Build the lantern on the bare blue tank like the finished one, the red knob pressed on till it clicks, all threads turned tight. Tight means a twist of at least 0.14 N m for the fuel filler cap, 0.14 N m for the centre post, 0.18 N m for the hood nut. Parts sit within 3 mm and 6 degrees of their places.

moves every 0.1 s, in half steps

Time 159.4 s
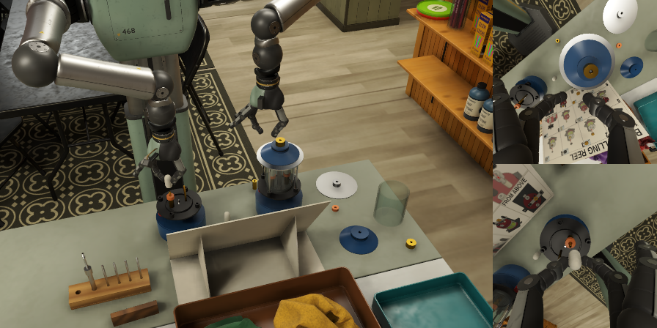C539 R435738525496600502406495534017t500482645i523592637m500517646r477596635e376635504 L508710543500600500592500461024t500522645i523398629m500480646r477401632e554614593

R507506497
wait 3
R498502502
hold
R498502502
hold
hold
R498502500
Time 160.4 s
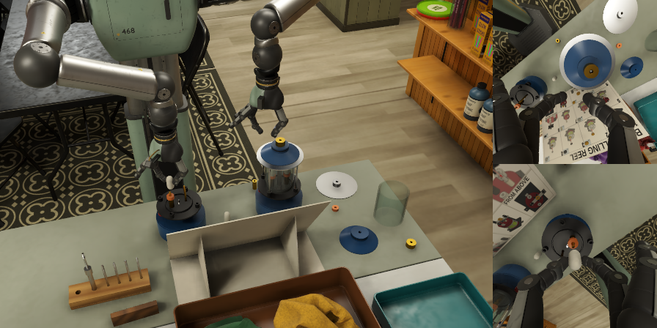C539 R436738525496600502406495533017t500482645i523592637m500517646r477596635e377636505 L507710543500600500592500461024t500522645i523398629m500480646r477401632e554614593

R496502497
R495504495
R496506491
R496508491
R497508495
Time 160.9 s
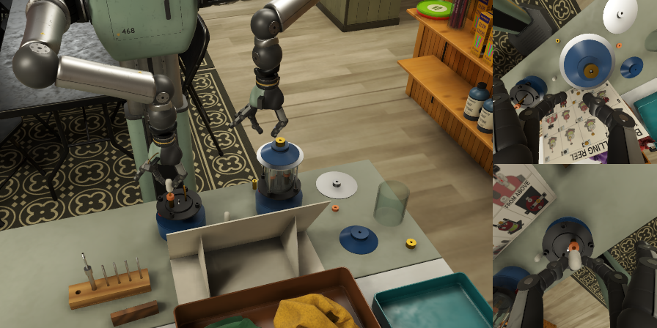C539 R435739523496600502406495533017t500482645i523592637m500517646r477596635e376636504 L507710543500600500592500461024t500522645i523398629m500480646r477401632e554614593

R498510500
R498512502
R498512502
R498512502
R498512502
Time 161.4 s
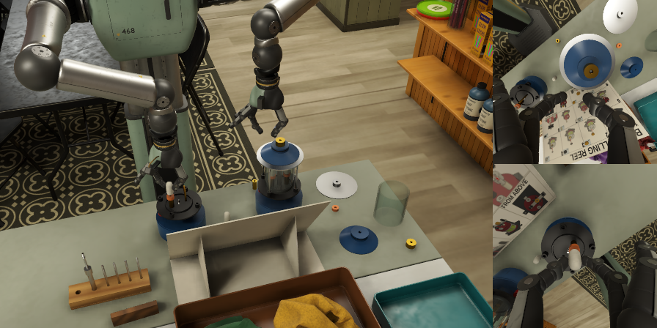C539 R435742523496600502406495533017t500482645i523592637m500517646r477596635e376638505 L507710543500600500592500461024t500522645i523398629m500480646r477401632e554614593

R498512502
R498512502
R498512502
R498512502
R498500502
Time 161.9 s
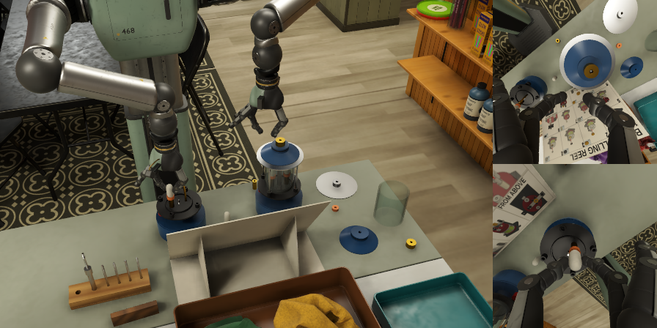C539 R435744522496600502406495533016t500482645i523592637m500517646r477596635e377640505 L507710543500600500592500461024t500522645i523398629m500480646r477401632e554614593

hold
hold
hold
hold
hold
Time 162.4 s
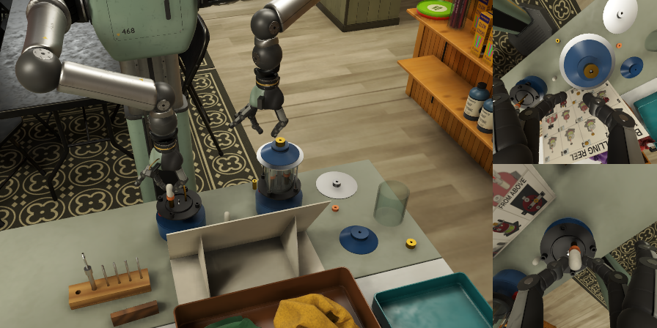C539 R435744522496600502406495533017t500482645i523592637m500517647r477596635e377639505 L507710543500600500592500461024t500522645i523398629m500480646r477401632e554614593

R498504502
R498506502
R498506502
hold
hold
R498502502
hold
R498502502
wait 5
Rt500502499i500499500m500497499
Rt500501500i500499500m500499500
Rt500499500i500501500m500501500
Ri500501500
Rt500499500m500501500
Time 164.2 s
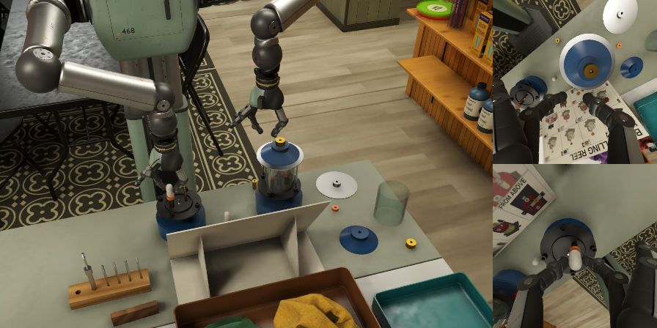C539 R435744522496600502406495533019t500481645i523592637m500518647r477596635e377639505 L507710543500600500592500461024t500522645i523398629m500480646r477401632e554614593

Rt500498500m500501500
Rt500496500m500504500
Rt500494500i500504497m500505500r500502498
Ri500507495m500504500r500504496
Rt500497500i500509493
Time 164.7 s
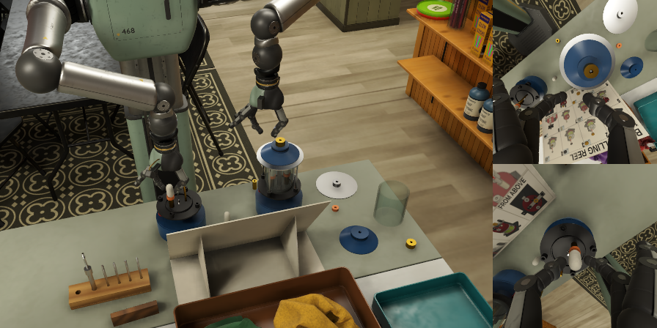C539 R435744522496600502406495533028t500477645i523595636m500522647r477596635e377640505 L507710543500600500592500461024t500522645i523398629m500480646r477401632e554614593

Rr500504497
Ri500505496
hold
R498502502r500504496
R498504502r500504496
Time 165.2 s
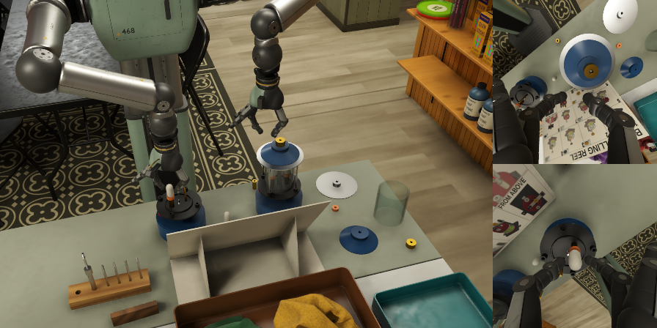C539 R435744522496600502406495533030t500476645i523602629m500523647r477599633e377640505 L507710543500600500592500461024t500522645i523398629m500480646r477401632e554614593

hold
R497500504m500499500
R498486502
R496470499
R494454497500502500500
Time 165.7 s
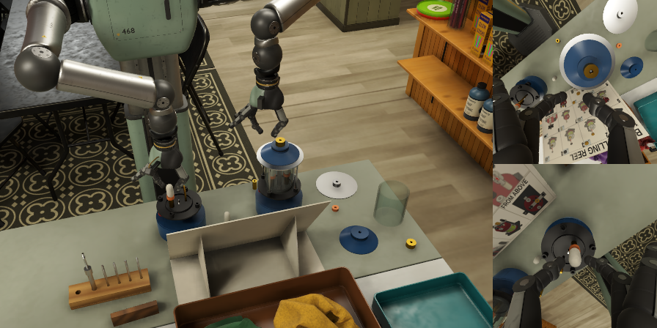C539 R435741522496600502406495533029t500476645i523603629m500522647r477598633e376638505 L507710543500600500592500461024t500522645i523398629m500480646r477401632e554614593

R490446490500506500500e486444497
R475454469500514500500e472436497
R462470442500522500500e456456498
R448486419500530500500
R437498404500536500500
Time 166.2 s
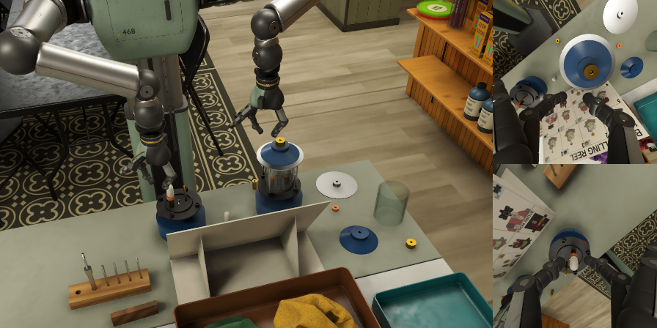C539 R428731511496600502412496548029t500476645i523602629m500522647r477598633e366627504 L508710543500600500592500461024t500522645i523398629m500480646r477401632e554614593

R434502400498538498500
R436508400498538498500
R437510402498538500500
R437512402498538500500
R436512400496540499500
